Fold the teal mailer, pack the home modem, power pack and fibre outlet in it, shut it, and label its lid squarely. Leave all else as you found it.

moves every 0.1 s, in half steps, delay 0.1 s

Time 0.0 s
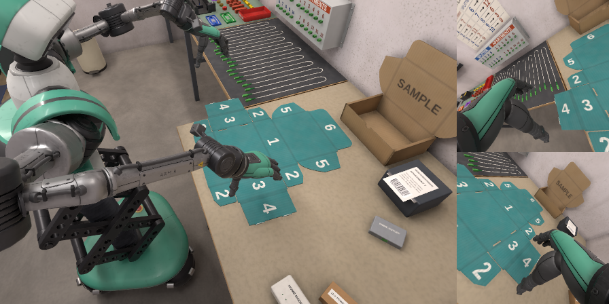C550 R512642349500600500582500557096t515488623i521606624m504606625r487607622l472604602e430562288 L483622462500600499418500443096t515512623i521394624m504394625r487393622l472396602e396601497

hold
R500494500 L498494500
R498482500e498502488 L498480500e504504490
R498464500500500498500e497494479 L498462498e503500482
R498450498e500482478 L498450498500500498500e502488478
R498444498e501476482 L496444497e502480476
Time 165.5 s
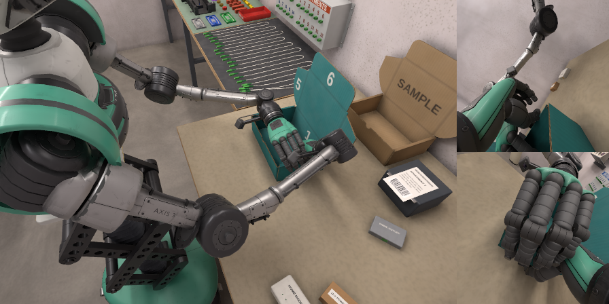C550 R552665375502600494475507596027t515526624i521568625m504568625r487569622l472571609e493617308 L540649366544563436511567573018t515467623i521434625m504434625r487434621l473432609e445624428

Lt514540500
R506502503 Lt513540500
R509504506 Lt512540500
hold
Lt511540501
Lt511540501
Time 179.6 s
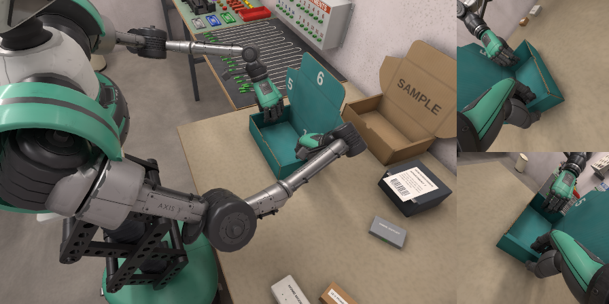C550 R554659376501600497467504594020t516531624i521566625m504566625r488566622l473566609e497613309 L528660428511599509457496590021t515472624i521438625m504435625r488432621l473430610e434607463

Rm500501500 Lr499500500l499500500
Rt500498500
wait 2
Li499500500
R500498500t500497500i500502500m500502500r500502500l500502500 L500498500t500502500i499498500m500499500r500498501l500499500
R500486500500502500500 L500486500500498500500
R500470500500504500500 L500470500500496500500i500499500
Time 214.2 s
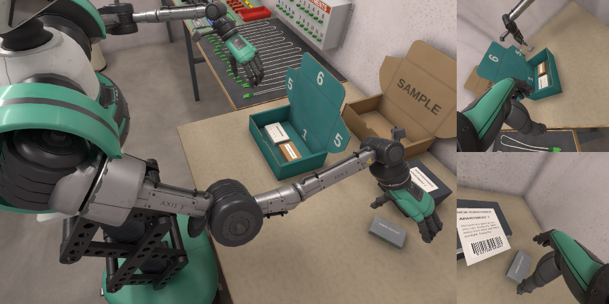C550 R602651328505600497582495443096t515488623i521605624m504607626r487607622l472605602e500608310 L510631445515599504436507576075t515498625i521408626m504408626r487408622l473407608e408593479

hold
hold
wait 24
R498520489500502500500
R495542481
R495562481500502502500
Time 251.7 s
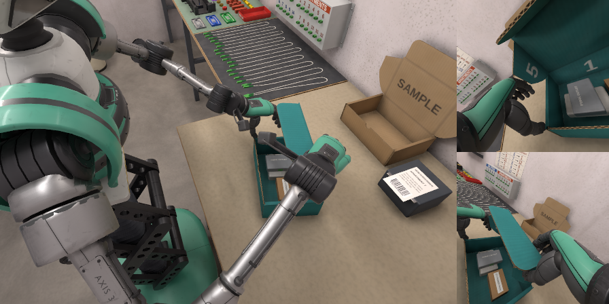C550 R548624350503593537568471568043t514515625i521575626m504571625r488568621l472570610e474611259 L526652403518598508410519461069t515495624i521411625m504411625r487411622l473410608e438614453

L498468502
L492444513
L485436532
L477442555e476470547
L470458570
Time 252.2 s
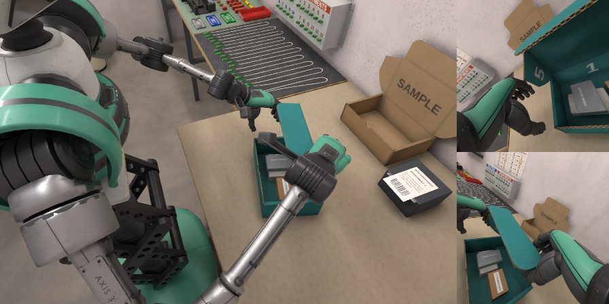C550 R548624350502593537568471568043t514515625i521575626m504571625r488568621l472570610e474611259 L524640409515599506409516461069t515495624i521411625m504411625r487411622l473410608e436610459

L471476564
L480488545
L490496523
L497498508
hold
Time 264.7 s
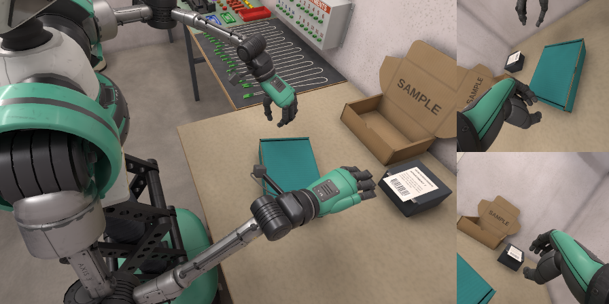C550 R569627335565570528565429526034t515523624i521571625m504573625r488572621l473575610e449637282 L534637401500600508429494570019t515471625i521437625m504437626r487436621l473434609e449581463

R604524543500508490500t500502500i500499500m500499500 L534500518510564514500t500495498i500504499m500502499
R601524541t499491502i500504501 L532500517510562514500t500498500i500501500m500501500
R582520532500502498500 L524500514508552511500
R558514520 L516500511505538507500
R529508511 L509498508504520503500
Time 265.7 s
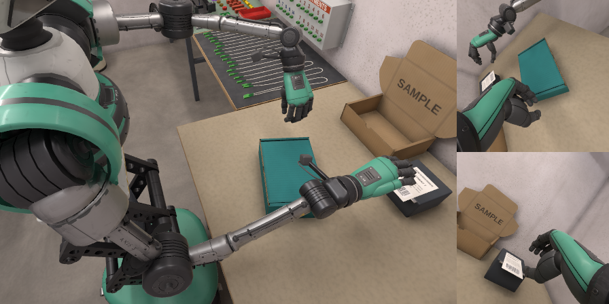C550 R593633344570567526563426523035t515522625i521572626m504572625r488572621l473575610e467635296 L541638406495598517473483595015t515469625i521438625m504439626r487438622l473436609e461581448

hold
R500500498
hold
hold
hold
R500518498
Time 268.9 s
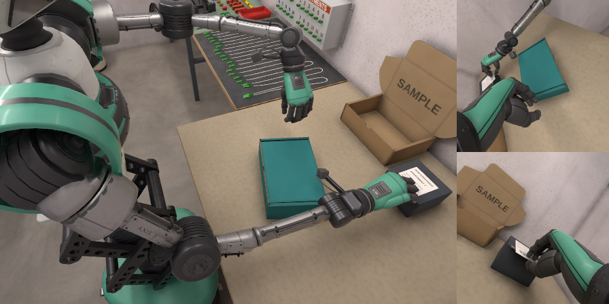C550 R608652348570567525563426523006t515534624i521554626m504556626r488553622l472554609e481628301 L541638406495598517473483595015t515469625i521438625m504439626r487438622l473436609e461581448

R500500500
R502490500t501510498i499494498r500498499
R500480500500500500500r500497499
R492462497501500496500
R481446493504500490500i499494498m500499500r501496498l500499500
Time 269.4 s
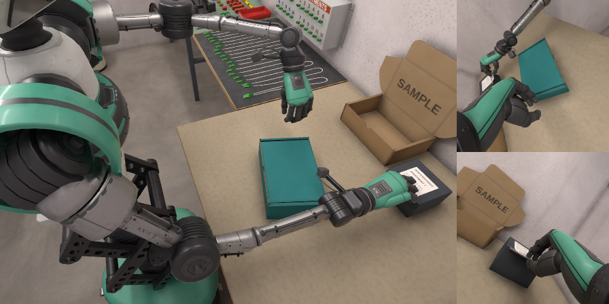C550 R607648348571566525562425523000t515540624i521553625m504555624r487550622l472552609e480629301 L541638406495598517473482595015t515469625i521438625m504439626r487438622l473436609e461581448

R467426489504500487500r501499499
R460414485507500485500i500495498m500498500
R462424486504500487500
R470444487504500488500i500495498r500501501
R483470493m500498499l501499500
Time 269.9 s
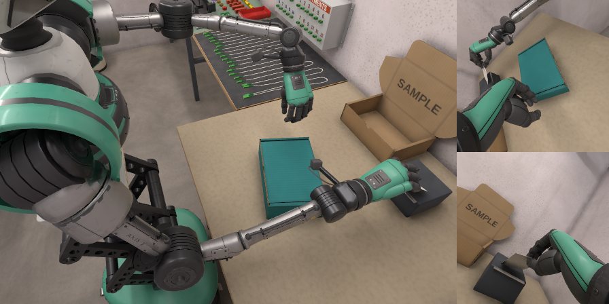C550 R599631345577558527554418520000t515540624i521551625m504554625r488549621l472551609e471634297 L541637406495598517473483595015t515469625i521438625m504439626r487438622l473436609e461581448

hold
hold
hold
hold
R500498500
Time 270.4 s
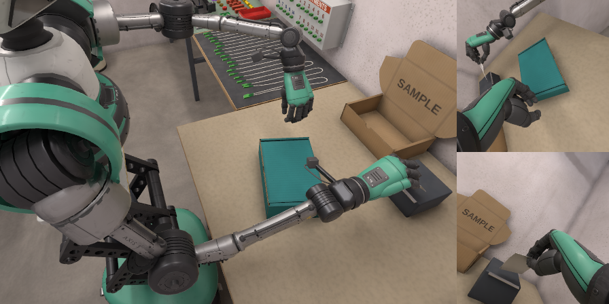C550 R598629344578556528553417519000t515540624i521551625m504554624r488549622l473550609e470634297 L541638406495598517473483595015t515469625i521438625m504439626r487438622l473436609e461581448

R500496502
hold
hold
hold
hold
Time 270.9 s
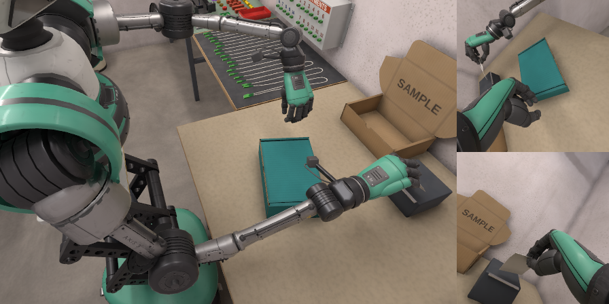C550 R598628344578556528553417519000t515540624i521551625m504554624r488549622l473550609e470634297 L541638406495598517473482595015t515469625i521438625m504439626r487438622l473436609e461581448

hold
R500500502
R499500504500498502500e507494485
Re510490473
R502500500500500502500e513488470
R502500500500502502500t500505499i500496499m500497499e513488472
Re513486472
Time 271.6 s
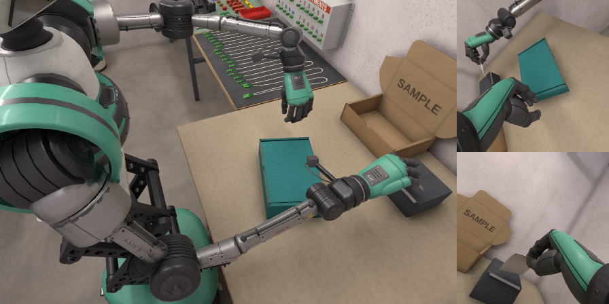C550 R598629345577557528554418520000t515540624i521551625m504554624r488549622l473550609e473632291 L541638406495598517473483595015t515469625i521438625m504439626r487438622l473436609e461581448

R500498500e511484471
R498498498t500506498i499494498m500497499l500499500e511484471
R498498498502500498500t499503499i499496499m500498499e508484473
R498498498e508486477
R498498498500498498500e507490483
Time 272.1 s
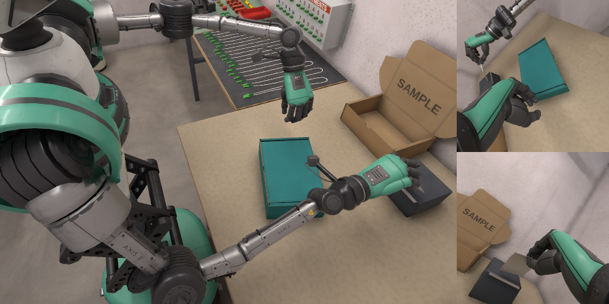C550 R598628345578557528553418519000t515540624i521551626m504553624r488549622l473549609e475628285 L541638406495598517473482595015t515469625i521438625m504439626r487438622l473436609e461581448

Re504494487 L500500500
hold
Re502498498
hold
hold
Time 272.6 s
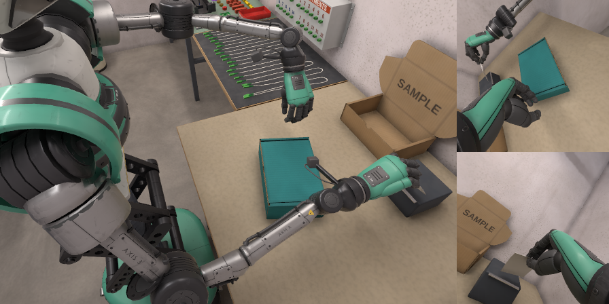C550 R598628344578556528553417520000t515539624i521551626m504553624r488549622l473549609e476627283 L541638406495598517473482595015t515469625i521438625m504439626r487438622l473436609e461581448

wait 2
R485494506502490498500
R466490509505478497500
R441486515505462497500
R426486520507448495500
R415488523507440495500t500505498
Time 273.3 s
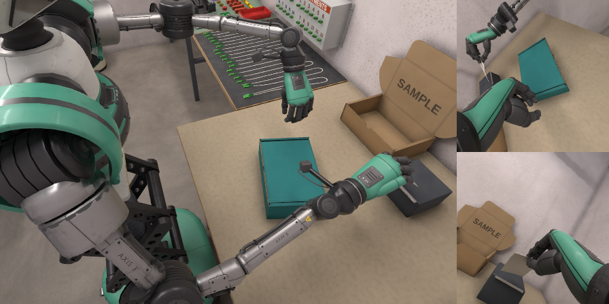C550 R588626348570553548545415529000t515539624i521551626m504553624r488549622l473549609e473624273 L541638406495598517473483595015t515469625i521438625m504439626r487438622l473436609e461581448

R413492524507438495500t500506498i500496498m500498499e487478457
R410498528507438495500t500507498i500495498
R412504530509438495500m501497499
R412512528509438495500 L498500502
R414518529507438495500
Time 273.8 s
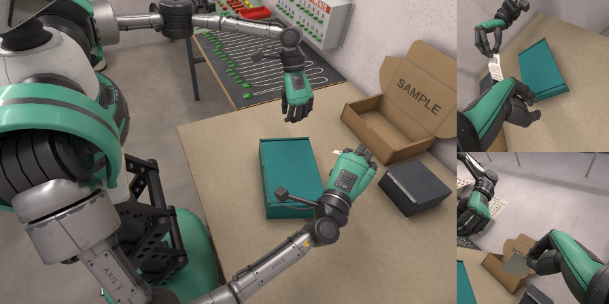C550 R566625356541547578524412541000t515540624i521551625m504553624r488549622l473549609e471620266 L541638406495598517473483595015t515469625i521438625m504439626r487438622l473436609e461581448

R418528529507438495500
R422534530507440497500
R437532524505452497500
R457524517502466498500
R476512510502480498500
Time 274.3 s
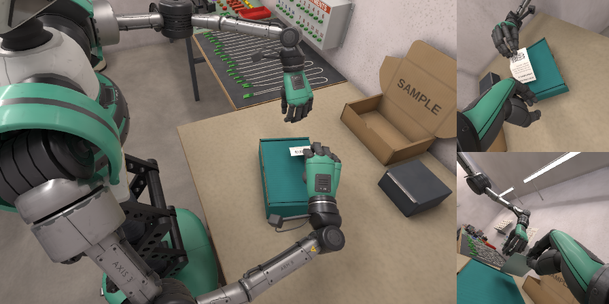C550 R546632363502542591501409542000t515540624i521550625m505553625r488549622l473549609e476620272 L541638406495598517473482595015t515469625i521438625m504439626r487438622l473436609e461581448

hold
hold
hold
R501500492498496500500
R500500486498490500500
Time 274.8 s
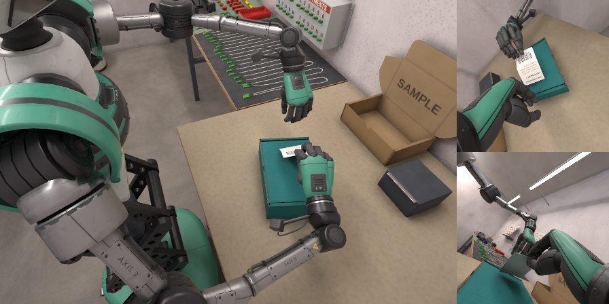C550 R544633363497541591498409541000t515540624i521550625m505553625r488549622l473549609e478620273 L541638406495598517473482595015t515469625i521438625m504439626r487438622l473436609e461581448

R501504482500490500500
R499512484500492500500
R500522486
R502530486496498499500
R503536484492500501500
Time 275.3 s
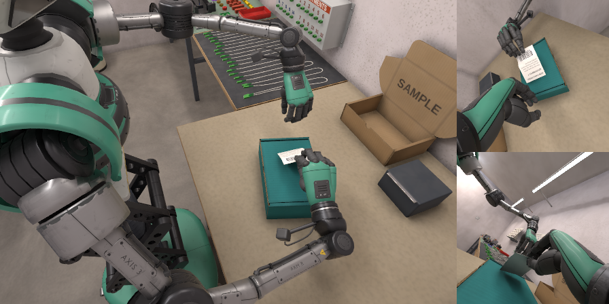C550 R544638359491543590495410542000t515540624i521550625m505553625r488549622l473549609e480620274 L541638406495598517473482595015t515469625i521438625m504439626r487438622l473436609e461581448

R503534484486500500500
R502534486478500498500
R504530490474500496500
R501526492476500496500
R501518494482500497500
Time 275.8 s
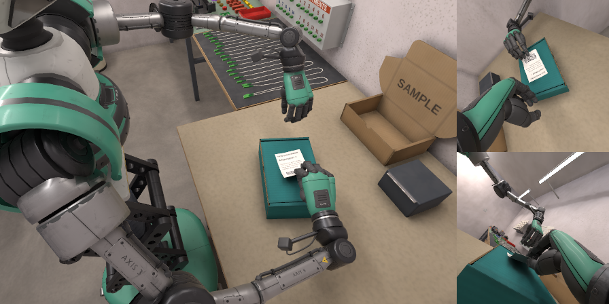C550 R545646356492556582494417556000t515540624i521550625m505553625r488549622l473549609e481617272 L541638406495598517473482595015t515469625i521438625m504439626r487438622l473436609e461581448

hold
hold
hold
R498492502504504501500t501507498
R495486503508506501500
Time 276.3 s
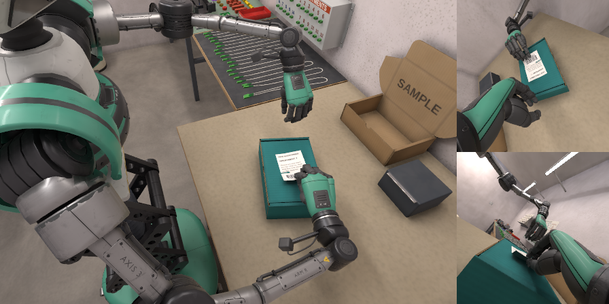C550 R545647355493560580494420560000t515540624i521550625m505553624r488550622l473549609e481616271 L541638406495598517473482595015t515469625i521438625m504439626r487438622l473436609e461581448

R491488503506512501500
R489492502502514500500
R490502498496510499500
R496510497494504501500
R501510496494500501500
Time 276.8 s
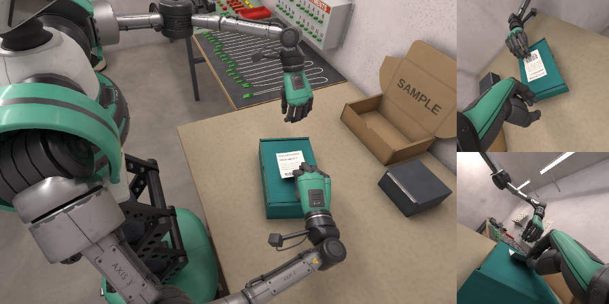C550 R543646355499560580499420560000t515540624i521551625m505553624r488550622l473549609e476616266 L541638406495598517473483595015t515469625i521438625m504439626r487438622l473436609e461581448

hold
hold
hold
hold
hold
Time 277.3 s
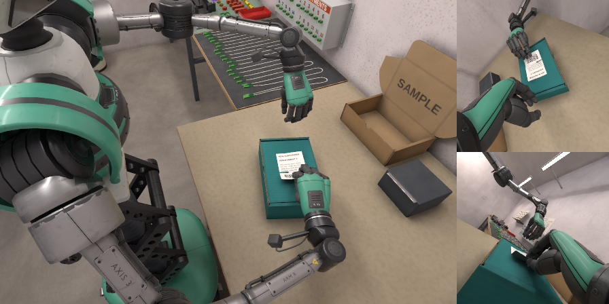C550 R543647355499561579499421561000t515540624i521551625m505553624r488550622l473549609e477616266 L541638406495598517473482595015t515469625i521438625m504439626r487438622l473436609e461581448

L501500484
L502500466
L502504438
L503510419e520500463
L503522409e522506453
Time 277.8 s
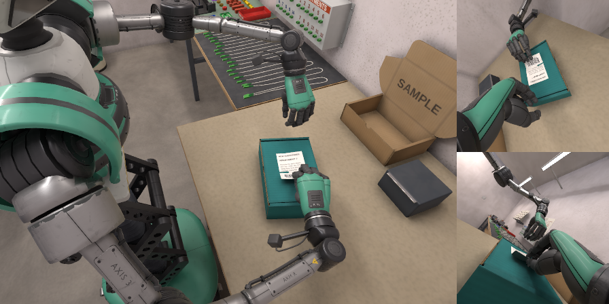C550 R543647355499561579499421561000t515540624i521551625m505553624r488550622l473549609e477616266 L541639395495598517473482595015t515469625i521438625m504439626r487438622l473436609e464581443

L501530417e518512454
L501540443e512516463
L501542470
L500540490
Rt501505498i499497499m500498499 L498532498
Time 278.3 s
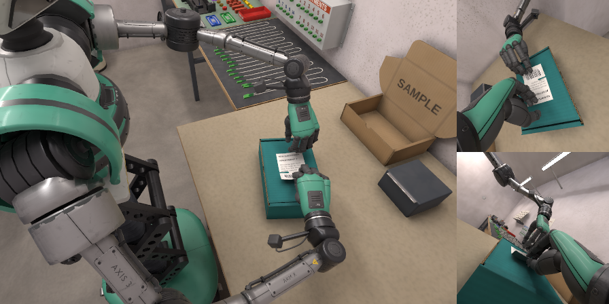C550 R543647355499561579499421561000t515540624i521551625m505553624r488550622l473549609e477616266 L542647382495598517473482595015t515469625i521438625m504439626r487438622l473436609e467585434

Rt500502500i500499500m500499500 L500520502
Rt500499500i500501500m500501500r500501500
Rm500502500l500502500 Lm499498500
Rt501499499i500503500m500503500r500501499l500503500
Rt501498499m500504500r500502500l500504500 Li500498501
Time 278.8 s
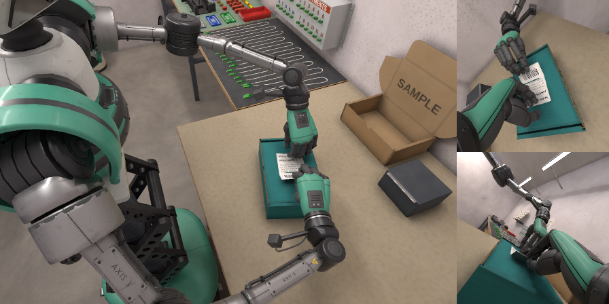C550 R543647355499561579499421561000t514537625i521551625m505553624r488551622l473550609e477616266 L542650381495599516473483595015t515469625i521440625m504439625r487438622l473436609e466586434

Rt501495500i500508500m500506501r500507500l500506500
Rt501491500i500512500m500509501r500508499l499512500
Rt501491500i500510500r500508499l500513500 Li500497501
Rt501493499r500508500l500509500
Rl500505500
